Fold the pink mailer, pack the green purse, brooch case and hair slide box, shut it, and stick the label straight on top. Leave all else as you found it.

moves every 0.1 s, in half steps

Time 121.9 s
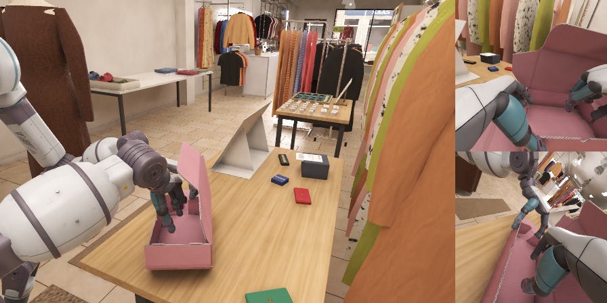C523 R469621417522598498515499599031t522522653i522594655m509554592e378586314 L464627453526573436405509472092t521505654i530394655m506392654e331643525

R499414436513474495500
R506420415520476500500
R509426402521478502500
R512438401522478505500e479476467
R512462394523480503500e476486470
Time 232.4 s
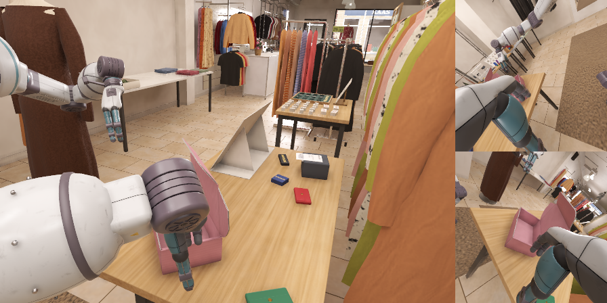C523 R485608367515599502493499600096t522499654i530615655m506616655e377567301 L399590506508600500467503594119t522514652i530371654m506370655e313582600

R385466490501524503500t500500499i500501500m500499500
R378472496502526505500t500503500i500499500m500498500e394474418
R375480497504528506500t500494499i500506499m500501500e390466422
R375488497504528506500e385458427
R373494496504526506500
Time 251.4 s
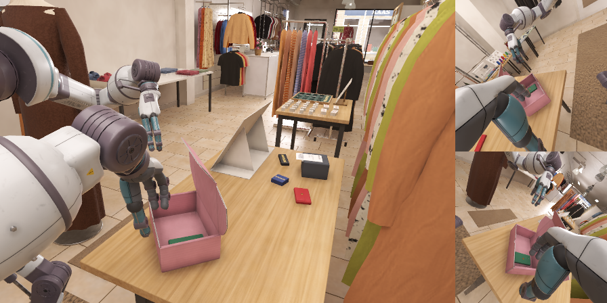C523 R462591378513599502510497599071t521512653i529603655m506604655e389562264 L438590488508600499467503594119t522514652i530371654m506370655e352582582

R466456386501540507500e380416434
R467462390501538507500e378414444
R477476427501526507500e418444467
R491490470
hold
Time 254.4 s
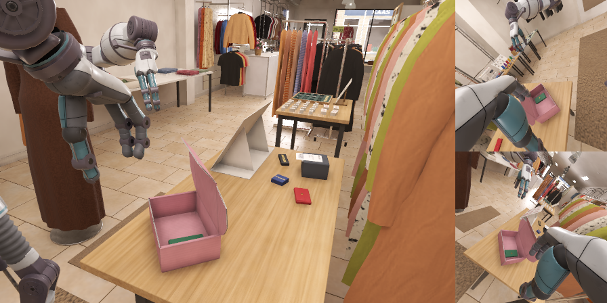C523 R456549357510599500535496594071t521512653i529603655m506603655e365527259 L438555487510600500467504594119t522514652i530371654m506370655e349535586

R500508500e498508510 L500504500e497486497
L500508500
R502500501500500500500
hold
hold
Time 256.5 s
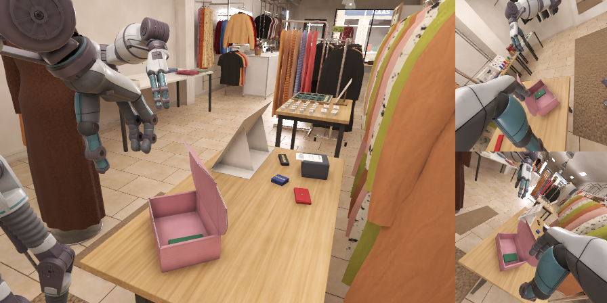C523 R456550368509600499539497592071t521512653i529603655m506603655e360528276 L444556499508600500471503596119t522514652i530371654m506370655e360533602

B505527489
B505529488
B506530488
B506532487
B506533487
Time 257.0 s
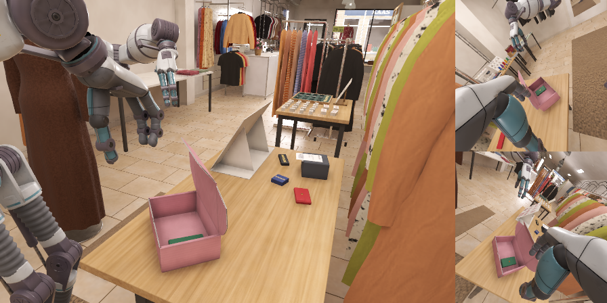C523 R457550377509600499543497590071t521512653i529603655m506603655e357528289 L451556509508600499475503597119t522514652i530371654m506370655e370533615

B506535486
B507536486
B507537485
B507538485
B507539485
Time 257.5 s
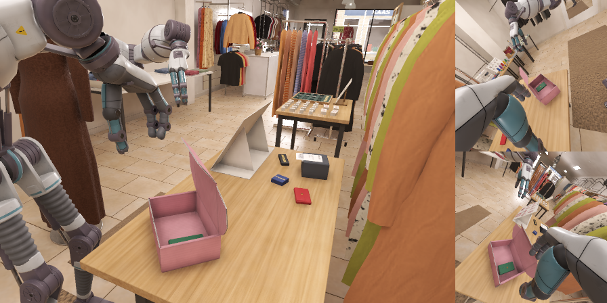C523 R458550388509600499547497588071t521512653i529603655m506603655e354528306 L458556519508600499480503598119t522514652i530371654m506370655e384533630

B507540485
B507541484
B508541483
B508542483
B508543483
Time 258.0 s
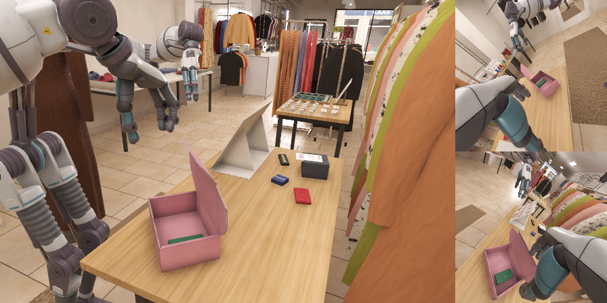C523 R461550402509600498552497585071t521512653i529603655m506603655e352528324 L469556533508600498486503599119t522514652i530371654m506370655e400533647

B508543483
B508543483
B508544483
R500500500 B508544483
B509544483
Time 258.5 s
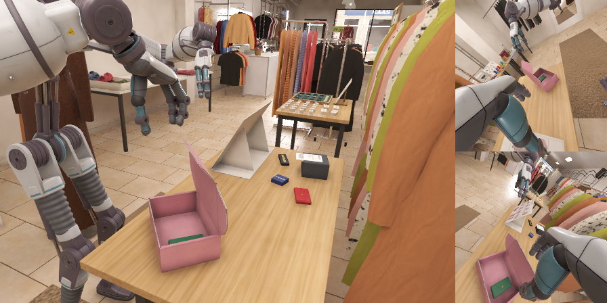C523 R464550414508600498557497582071t521512653i529603655m506603655e351528345 L479556544508600498491503600119t522514652i530371654m506370655e418533663

B509544483
B508544482
B508544482
B508544483
B508543483
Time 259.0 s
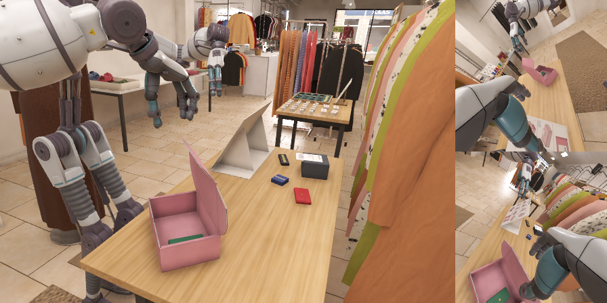C523 R468550427508600497562497578071t521512653i529603655m506603655e351528365 L491556557508600497498503600119t522514652i530371654m506370655e438533679

B508543483
B508542483
B508542484
B508541484
B507540484
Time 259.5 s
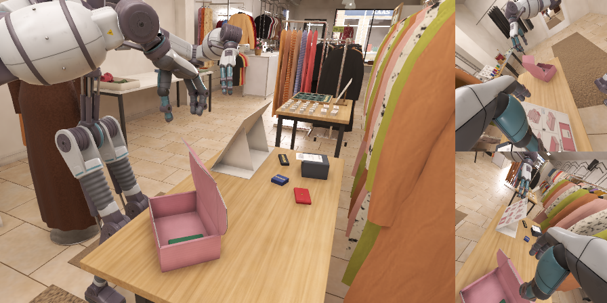C523 R473550440508600497566497575071t521512653i529603655m506603655e353528384 L503556568507600497503503600119t522514652i530371654m506370655e457533693

B507539484
B507538485
B507537486
B507536486
B506535486
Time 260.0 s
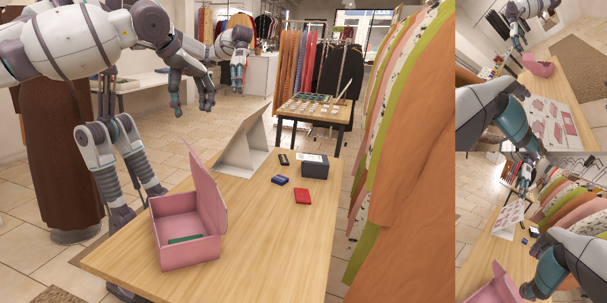C523 R478550451508600496570497571071t521512653i529603655m506603655e355528402 L515556577507600497509503600119t522514652i530371654m506370655e475533704

B506534486
B506532487
B506531488
B505529489
B505528489
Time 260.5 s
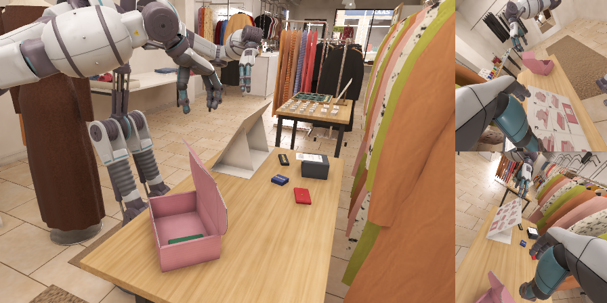C523 R483550461508600496574497567071t521512653i529603655m506603655e357528416 L526556585507600496514503599119t522514652i530371654m506370655e491533713

B505526489
B505525490
B504523491
B504522492
B503520492
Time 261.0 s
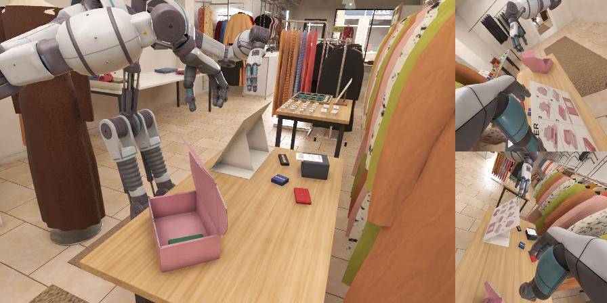C523 R487550468507600496576497565071t521512653i529603655m506603655e359528427 L534556590507600496517503599119t522514652i530371654m506370655e504533719

B503518493
B503515494
B503513495
B502512495
B501510496
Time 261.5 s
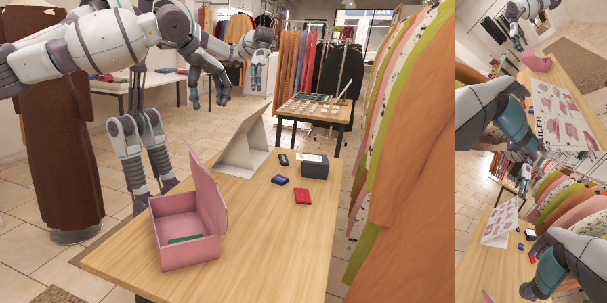C523 R489550472507600495577497563071t521512653i529603655m506603655e361528434 L540556593507600496519503598119t522514652i530371654m506370655e512533723

B501508497
B501506498
B501504498
hold
hold
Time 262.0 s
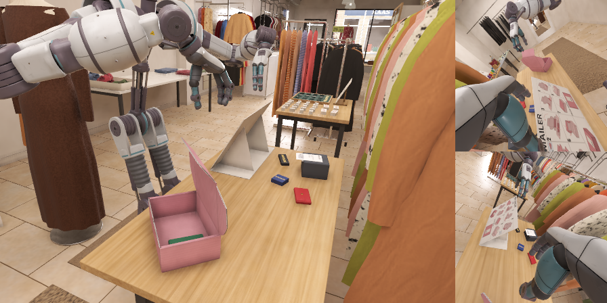C523 R490550473507600495578497563071t521512653i529603655m506603655e362528437 L541556594507600496520503598119t522514652i530371654m506370655e514533724

hold
hold
hold
hold
hold
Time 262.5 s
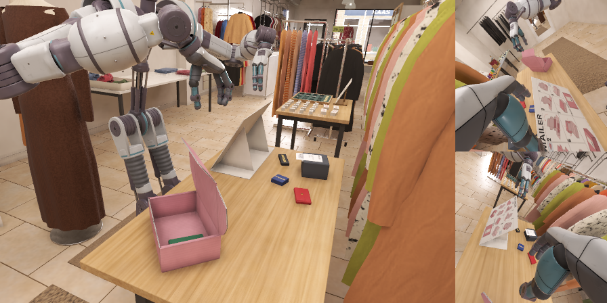C523 R490550473507600495578497563071t521512653i529603655m506603655e361528437 L541556594507600496520503598119t522514652i530371654m506370655e514533724

hold
hold
hold
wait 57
R507506505m500501500 L503502499500504500500t500497501i500502501
R537532525t500496500i500504500m500504500 L518506493499520497500t500491502i500506501m500503500
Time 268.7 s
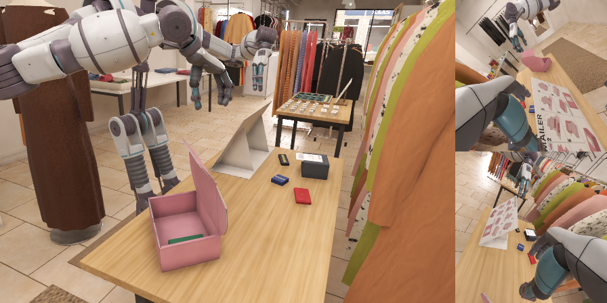C523 R491551474507600495578497563071t521512653i529603655m506604655e362528437 L541556594507600495522503598119t522512652i530371654m506370655e515533724

R571562548498498499500t500495500i500506500m500506500 L535512484497540497500t500488502i500510501m500507500
R594580560t500495500 L547518477497552497500t500487501i500510500m500510500
R600582562496498498500 L552518474497554497500t499489500m500511500
R595584562496498498500 L549516477495554496500t499491500i500506499m500511500
R588584564 L544514479495554496500t500491500i500507500m500511500
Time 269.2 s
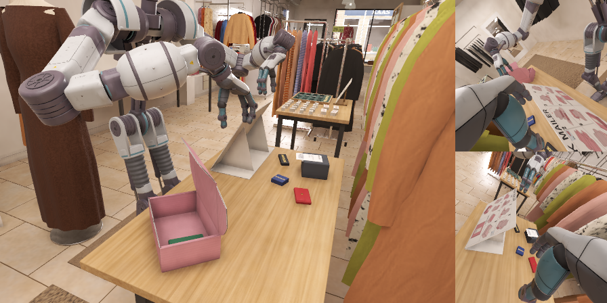C523 R511569487507600494577499564082t521507653i530609655m506609655e385545441 L552560589507599489558505581092t521496654i530384655m506383655e523545708

R587584561497498497500 L542516479498554495500t500490500i500510500m500511500
R590586560497498497500 L544520478498554495500i500511500m500511500
R590592560 L547524477498554495500t500499500i500501500m500501500
R590594560499498497500 L549526477498554495500t501487499i500508500m500504499e541498430
R588594559497498497500 L546526478498552495500t500501500i500502500m500502500e545472441
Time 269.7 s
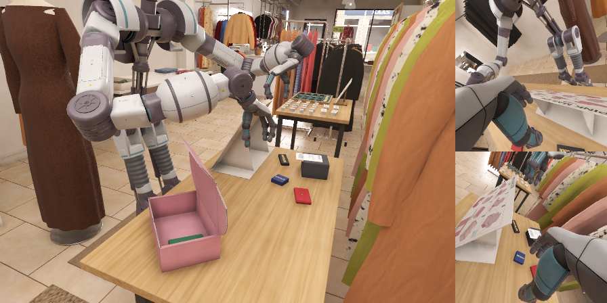C523 R536593504508599492576499565082t521507653i530609655m506609655e406560452 L564565583503598483592504540066t522483653i530397655m506395654e533550688

R584592558497498497500 L545526480496552494500t500499500i500504500m500505500e547454451
R584592558497498497500 L545528480496552494500e545450452
R582598557496498498500 L542536479498550495500e542452453
R582600557496498498500 L534548482498540495500e532458466
R578594553497498497500 L527564488498528495500e521468481
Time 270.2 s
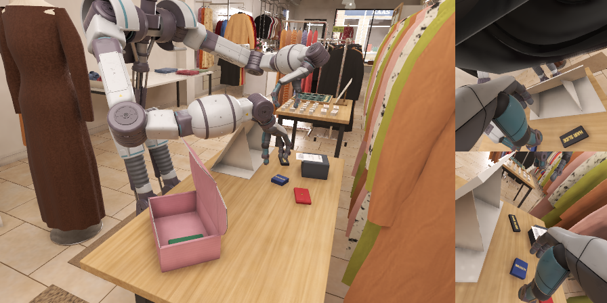C523 R554615516508599491575501567082t521507653i530609655m506609655e426570467 L574573578499598479600502503066t521485654i530399655m506399654e544539676

R550560535 L514580497e505494493
L504584500501504498500e494514498
L497556501
L496522498
hold
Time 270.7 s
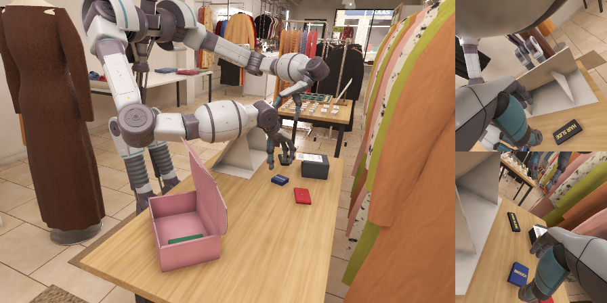C523 R561622521509599490574500567082t521507653i530609655m506609655e431573473 L575588578499598479600500496066t521485654i530399655m506399654e544539675

R500502500
hold
hold
hold
R503500499 L499498497
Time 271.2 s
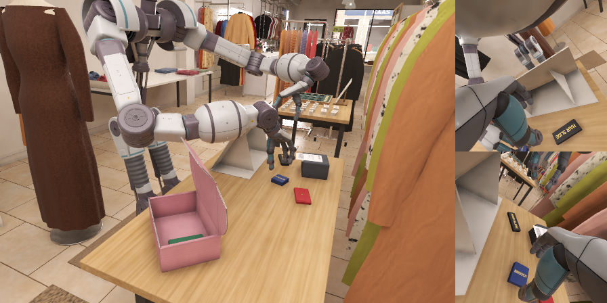C523 R561622521509599490574500567082t521507653i530609655m506609655e431573473 L575589578499598479600500496066t521485654i530399655m506399654e544539675

R503502499
hold
hold
hold
hold
Le506480507
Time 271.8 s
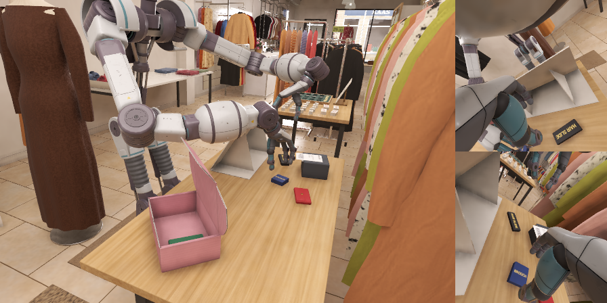C523 R561622521509599490574500567082t521507653i530609655m506609655e431573473 L575588578499598479600500496066t521485654i530399655m506399654e544539675

Le513460510
Le515446511
Le515446511
Le514448508
Le513450505
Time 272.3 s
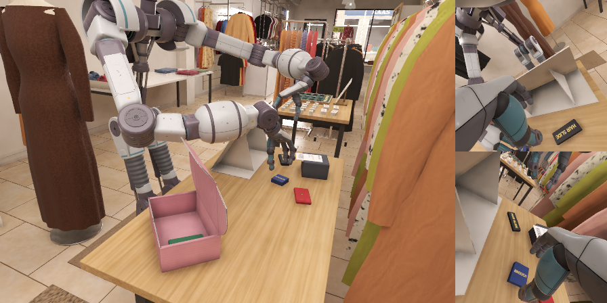C523 R561623521509599490574500567082t521507653i530609655m506609655e431573473 L575589578499598480600500496066t521485654i530399655m506399654e548528677

Le512450503
Le512448503
Le511452500
Le512452498
Le510450498
